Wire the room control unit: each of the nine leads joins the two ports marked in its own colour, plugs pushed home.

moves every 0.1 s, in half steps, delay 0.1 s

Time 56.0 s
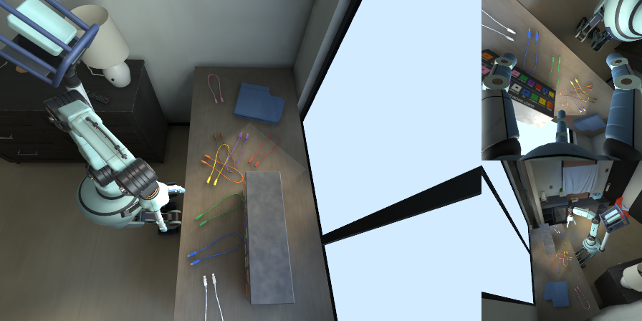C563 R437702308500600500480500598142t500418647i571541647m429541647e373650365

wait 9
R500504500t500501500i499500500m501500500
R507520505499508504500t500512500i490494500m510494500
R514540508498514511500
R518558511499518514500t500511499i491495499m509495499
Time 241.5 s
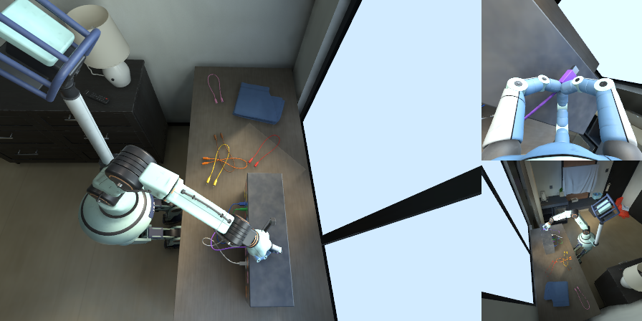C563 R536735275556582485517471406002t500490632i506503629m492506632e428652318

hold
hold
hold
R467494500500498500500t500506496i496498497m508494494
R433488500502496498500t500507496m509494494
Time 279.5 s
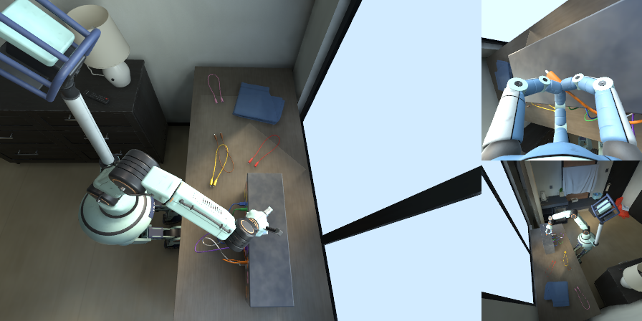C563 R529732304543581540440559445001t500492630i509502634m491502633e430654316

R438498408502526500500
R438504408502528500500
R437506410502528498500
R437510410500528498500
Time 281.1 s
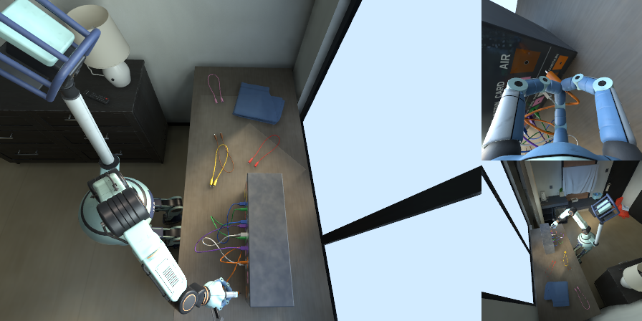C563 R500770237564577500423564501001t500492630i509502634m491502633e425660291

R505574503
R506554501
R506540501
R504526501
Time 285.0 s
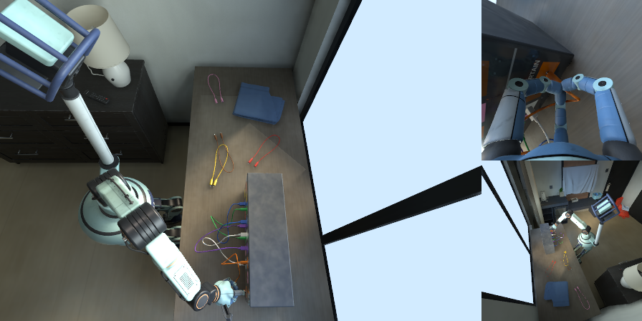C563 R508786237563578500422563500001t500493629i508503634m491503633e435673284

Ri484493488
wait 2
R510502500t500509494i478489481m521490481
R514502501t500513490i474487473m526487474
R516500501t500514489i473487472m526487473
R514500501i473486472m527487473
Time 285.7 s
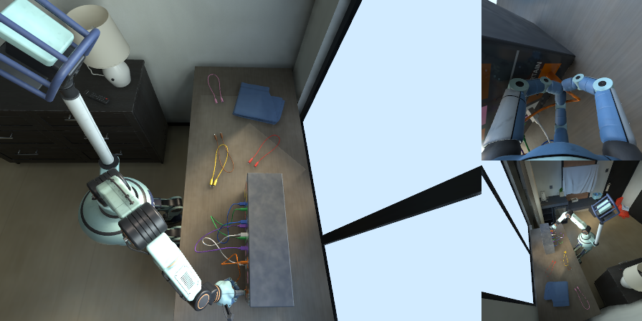C563 R509786238562578500422562500000t500494629i509503634m491503634e436674285

R516500501
R518502501
hold
Ri472485472
R510502500
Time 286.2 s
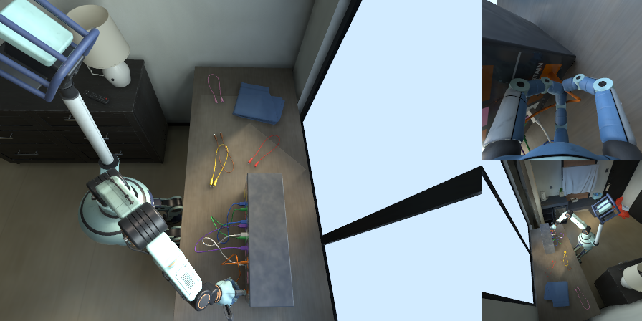C563 R509786237562578500422562500000t500495629i509504634m491504634e436674285

R506502501
R504502501m527486472
R502502502
hold
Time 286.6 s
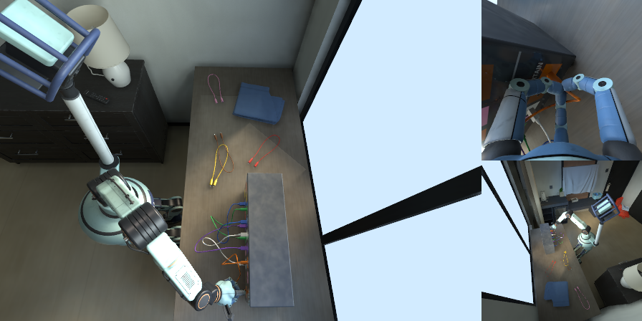C563 R509786238563578500422563500000t500494629i509503634m491503634e436674285

hold
R500502500t500511491i475487475m525488475
R498502500t500502497i487494487m513494487
R496502501t500490502i502503496m498503496
R496502501t500487504i508507499m492507499
R494502499t500489504i509509500m491509500
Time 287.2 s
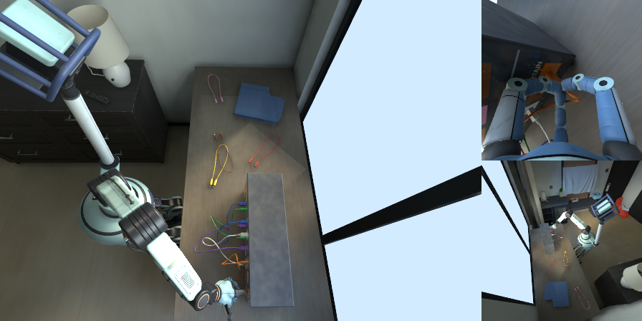C563 R508786238563578500422563500007t500488630i510504631m490505631e435673285

R494500499t500491503i508507501
R492500499t500496501i504502501m497502501
R488498500t500499500i501500500
R482494499
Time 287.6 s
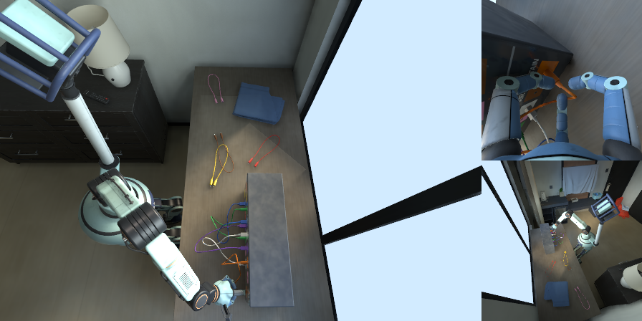C563 R507787238563578500422563500025t500479633i518510633m483511633e435673284

R476492500
R456486502
R436478506500498500500
R428470528500490502500
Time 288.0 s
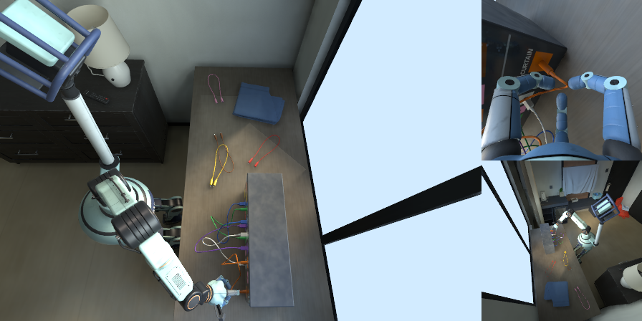C563 R497783238563578500422563499024t500480633i517510633m483510633e430668285

R433462555501484504500
R445462577499478506500
R454464590501474508500
R463470594501474508500
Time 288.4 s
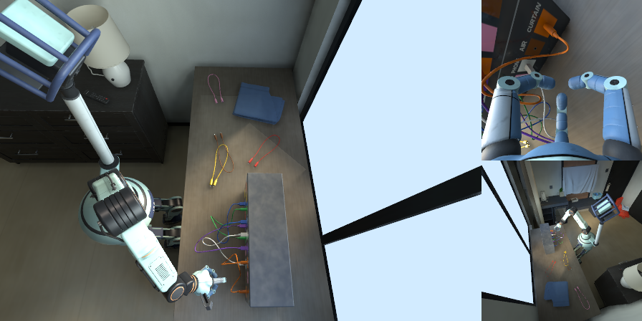C563 R485776251560580507421561489024t500480633i517510633m483510633e424659291

R467474596501472506500
R470478599501470506500
R470480603501470508500
R475484604503470508500
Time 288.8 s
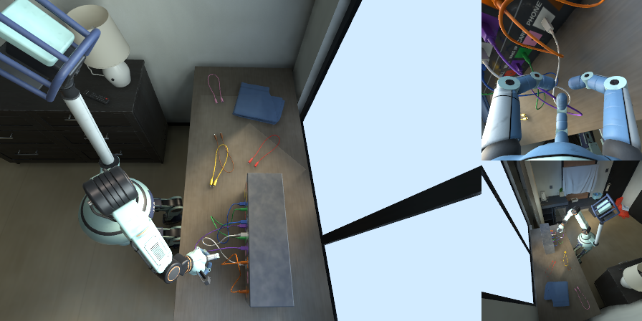C563 R478771272554582519422557474024t500480633i517510633m483510633e419651302

R479488604503470506500
R483492605503468506500
R485494606501468506500
R487496606501470506500
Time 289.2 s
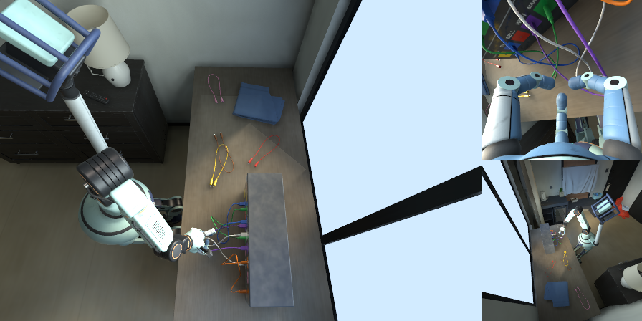C563 R473769295545584530427554457024t500480633i517510633m483510633e415645313

R491500605503470506500
R495502605503468506500
R497504604503468506500
R497504606503468504500
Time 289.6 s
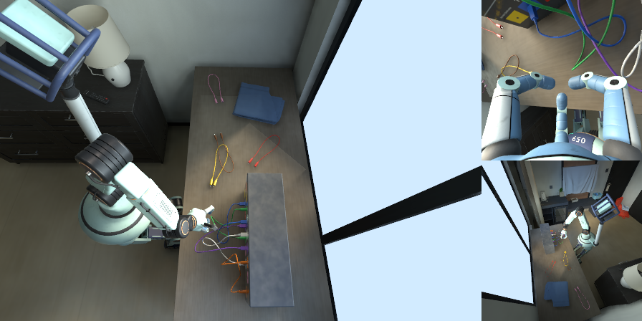C563 R471769318533586540437551442024t500480633i517510633m483510633e413643322

R497506606503468504500
R499510606503468504500
R503510603502470502500
R503512603504470501500
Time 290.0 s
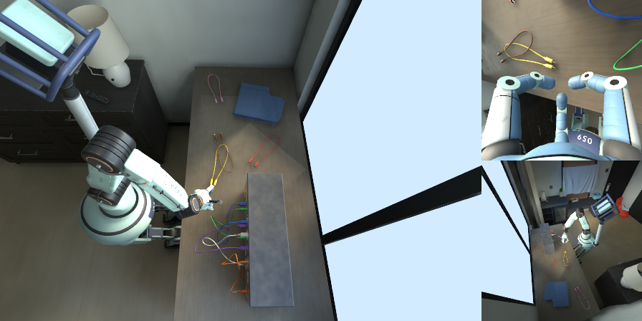C563 R470771341520586547451550429024t500480633i517510633m483510633e415643328

R503514605504470499500
R505514605502470500500
R507514602502470500500
R509514592504472499500
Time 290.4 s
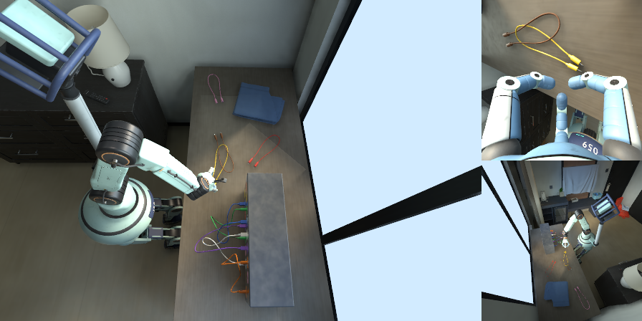C563 R470774367508586551470551419024t500480633i517510633m483510633e421646336

R508512574504478499500
R503508540
R501504514
R502500500502500498500
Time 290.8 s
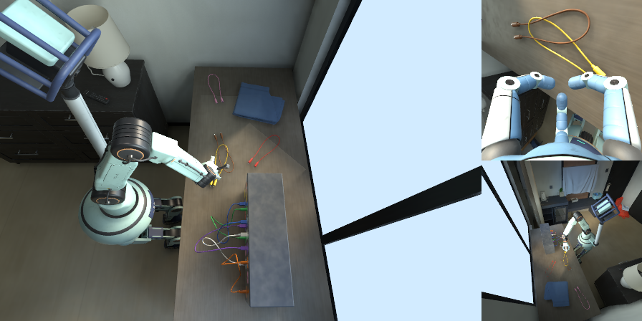C563 R471776377502585553478552417024t500480633i517510633m483510633e425649339

hold
hold
R504506530500492500500
R505512562502482500500
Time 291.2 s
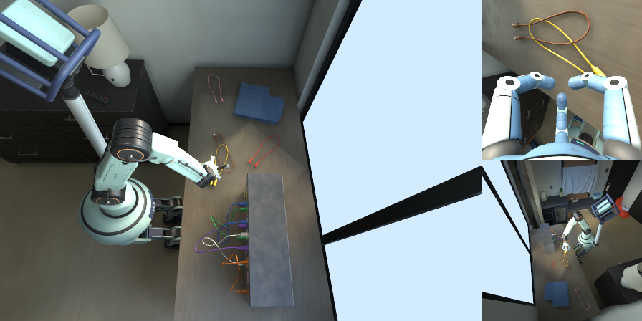C563 R471776377503585553479553418024t500480633i517510633m483510633e425649339

R508518586504476497500
R507520594503474495500
R506520599503472495500
R507522602503470495500
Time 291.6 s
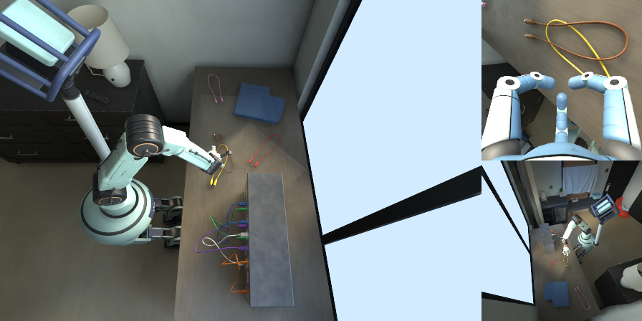C563 R473780399493584554498554416024t500480633i517510633m483510633e432655349

R507524604505470495500
R507526602505472495500
R505526595505474495500
R504526585505478495500
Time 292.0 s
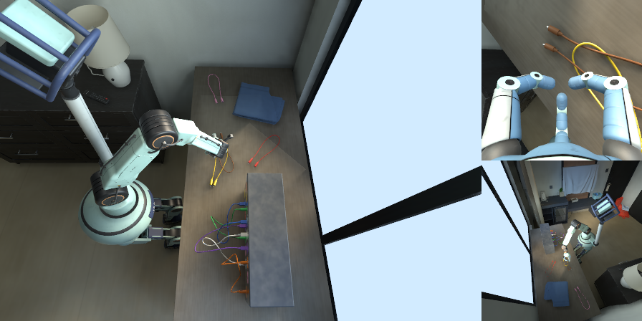C563 R474785418485583554516556418024t500480633i517510633m483510633e437662358

R502530565505484495500
R500534543503490495500
R498534523
R498528511
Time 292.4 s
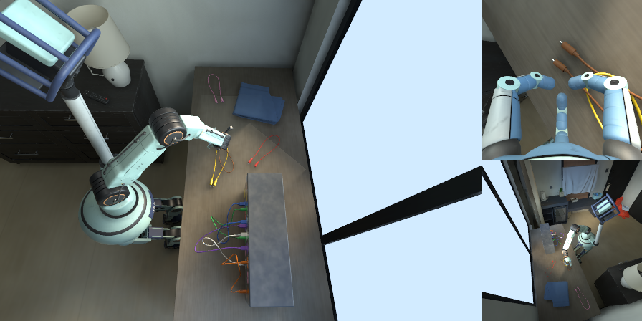C563 R474792431482582554526557422024t500480633i517510633m483510633e441671367

R499516504
hold
hold
hold
R505514517500492500500
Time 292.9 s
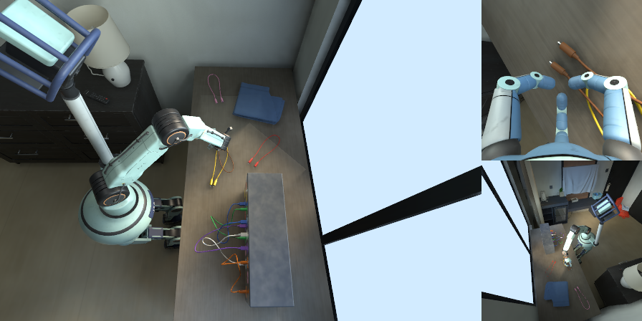C563 R473795432482582554526557422024t500480633i517510633m483510633e443674368

R506530533500486500500
R502532532500490500500
R499524518
R499514506
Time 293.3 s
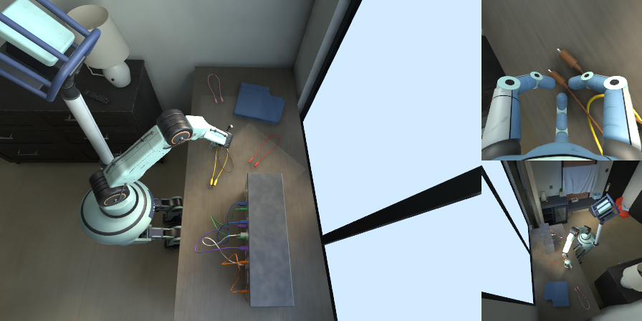C563 R474800437478582553531557424024t500480633i517510632m483510633e445680373

R498512502
hold
R496510503t500505500i497499501m504498500
hold
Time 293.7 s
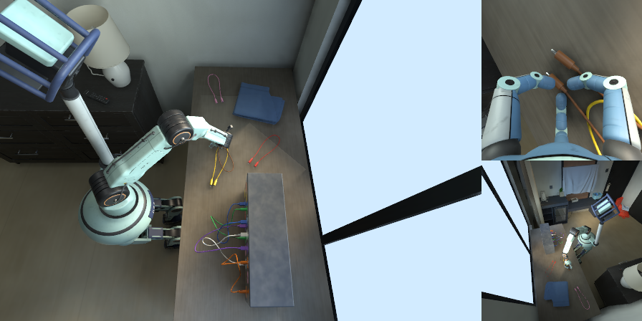C563 R474801437479582553531557424022t500480633i516508631m483509632e445681373

Rt500505500m505499500
Rt500504500i496499501m505499500
Rt500499500m505499500
Ri496499501m502500500
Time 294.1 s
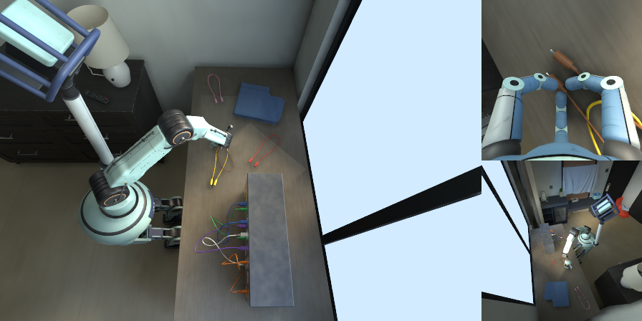C563 R474801438479582553532557424013t500485633i514506632m487507633e445681373

Ri495499500m500501500
hold
Ri495499500
Ri495500500
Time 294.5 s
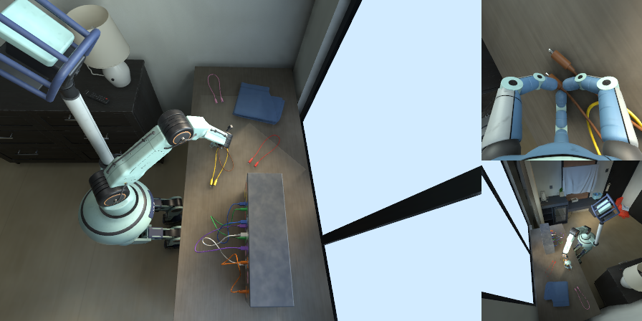C563 R474801438479582553532557424011t500484633i511504632m488506632e445681373

Ri495500500
Rt500502499i498501499m502500499
Rt500504498i495499497m505498498
hold
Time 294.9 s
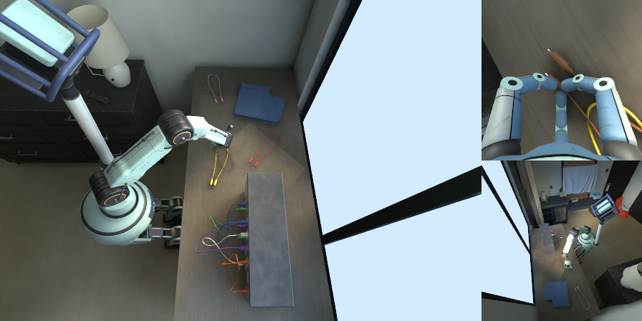C563 R474801438479582553531557424009t500484632i508503632m488506632e445681373

hold
R496502501t500503499i494499496m505498497
R498496500i493499496m506498496
R498488500t500503500m507498496
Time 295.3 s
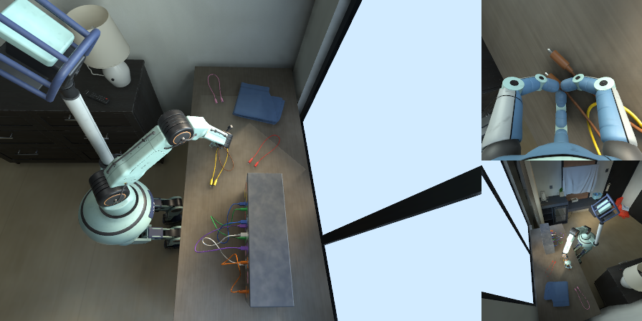C563 R474801438479582553531557424007t500487630i509502632m489505632e445681373

R498482500t500503499i492498495m508497495
R500480500t500503499i491497494m509496495
R500480500t500504498i490496493m509496494
R500482500i489496493m510497494
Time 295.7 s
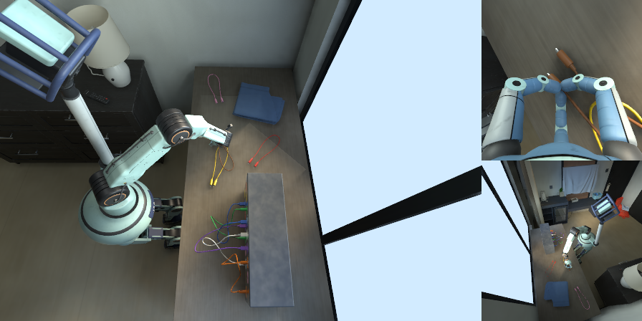C563 R474797438479582553531557424003t500491629i508502632m490503632e444678372

R500486500t500502500i491497494m508498495
R500492500
Ri490497494
hold
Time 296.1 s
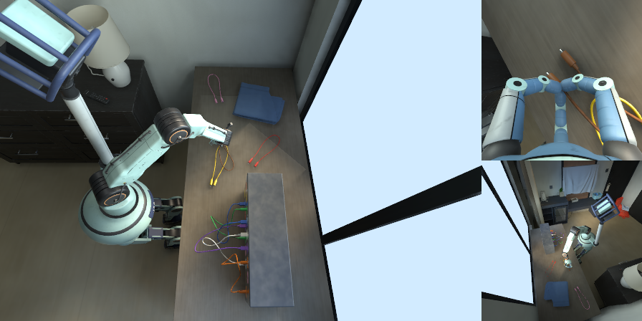C563 R474795438479582553531557424003t500491630i508502633m490503632e443677372

Rm509497495
R500494500t500502499i489497493
R502466500505504503500t500503499i489496493m510497494
R504434499509508504500
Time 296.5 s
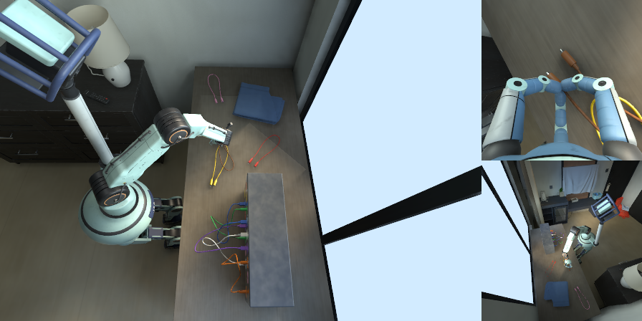C563 R474793438478582553531558424002t500491630i508502633m490503633e442675371

R505402495513508504500i488496492
R506378491513510502500t500504498m511496493
R508372488513510502500
R510368488514510501500t500505497i486495490m513495491
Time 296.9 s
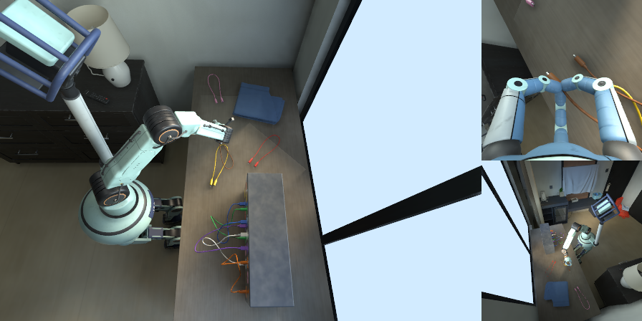C563 R475775437481577561525564427002t500491630i508502633m490503633e437665365

R512372486514510501500t500506497i485494489m514494490
R513370483514510499500t500507496i484493488m514494489
R513370483514510499500
R513370483516510497500t500504498i487495491m511496492
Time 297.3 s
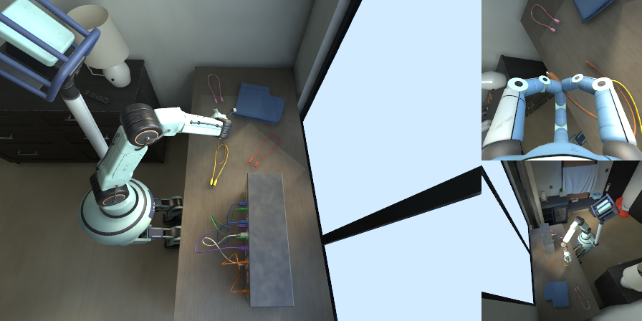C563 R477742433487569571519572433002t500492631i508502634m490503633e422649352

R512372486515510495500t500505497i486494490m513495491
R508372488515510495500t500504498i487495491m511496492
R506370491515510495500
R507370493517510493500
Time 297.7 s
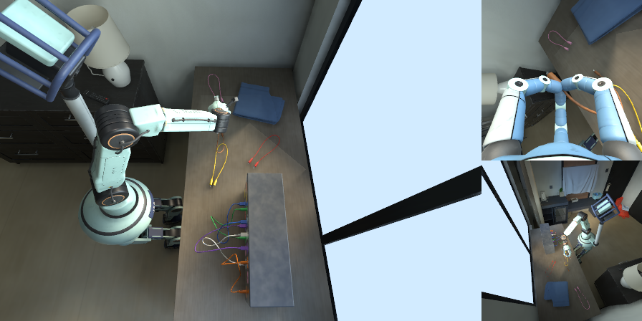C563 R480714430495561579517579440002t500492631i508502634m490503634e410642344

R504370497519510490500
R502368500518510487500t500505497i486494490m513495491
R502368500517508485500t500506496i485494488m514494489
R502368498519508484500t500507495i483493487m515494488
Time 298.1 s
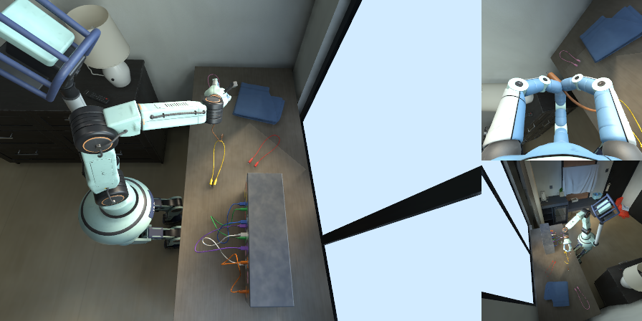C563 R480689430504552585519583448002t500492631i508502634m490503634e401639340

R502368498519510482500
R500368500519510480500
R498372500519510480500
R500380500518510478500
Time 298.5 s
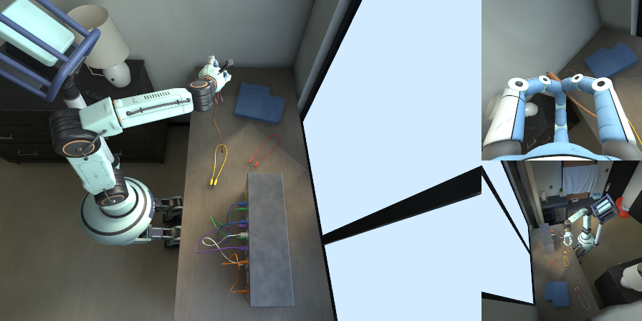C563 R481659430516539591527587458002t500492631i508502634m490503634e393636336

R500422498512506486500
R500472500
R500498502502500500500
hold
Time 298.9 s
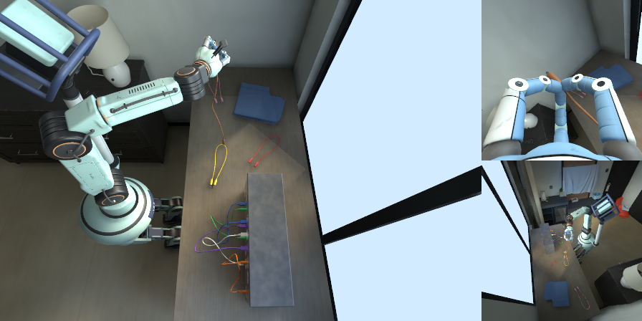C563 R481642429523529593534587464002t500492631i508502634m490503634e389636334

hold
hold
hold
hold
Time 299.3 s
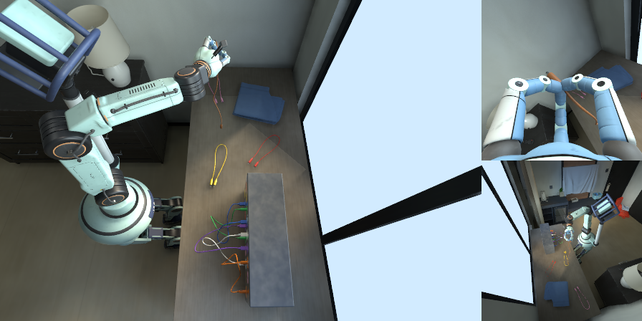C563 R480642430523529593534587464002t500492631i508502634m490503634e389636334

hold
hold
hold
hold
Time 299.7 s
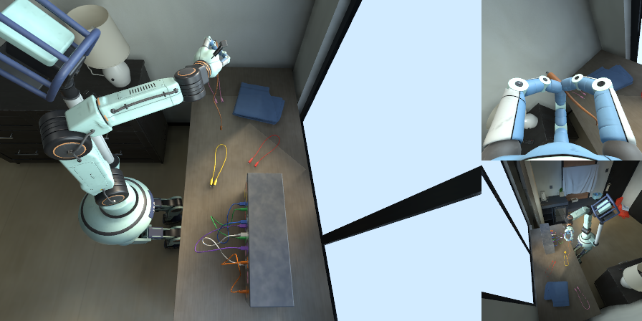C563 R481642430523529593534587464002t500492631i508502634m490503634e389636334

hold
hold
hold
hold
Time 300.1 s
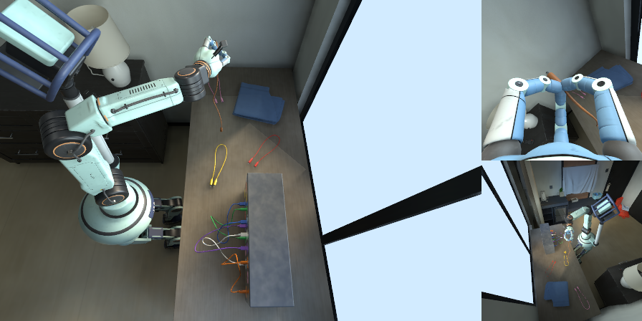C563 R481642430523529593534587464002t500492631i508502634m490503634e389636334

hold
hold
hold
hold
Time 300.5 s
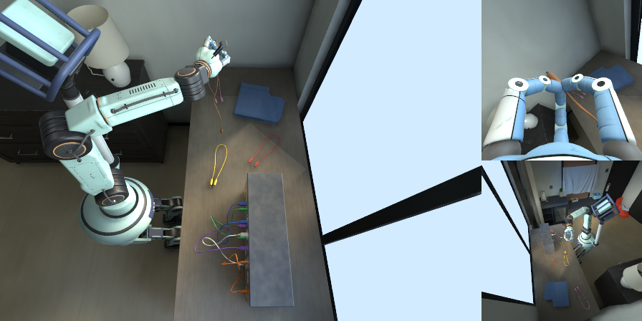C563 R481642430523529593534587464002t500492631i508502634m490503634e389636334

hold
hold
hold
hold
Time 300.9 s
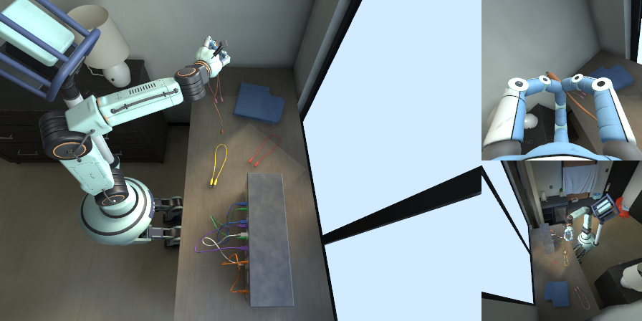C563 R481642430523529593534587464002t500492631i508502634m490503634e389636334

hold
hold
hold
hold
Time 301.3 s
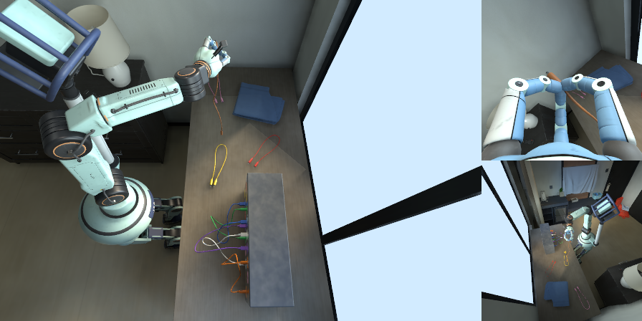C563 R481642430523529593534587464002t500492631i508502634m490503634e389636334

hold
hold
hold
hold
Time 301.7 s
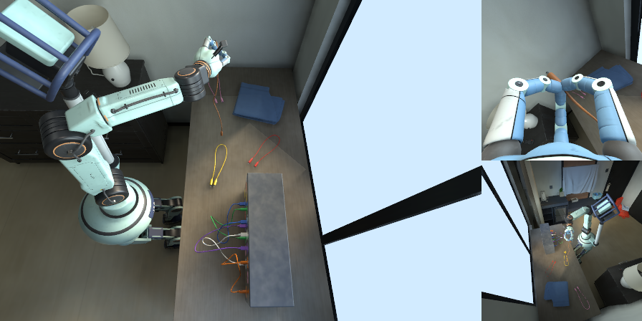C563 R481642430523529593534587464002t500492631i508502634m490503634e389636334

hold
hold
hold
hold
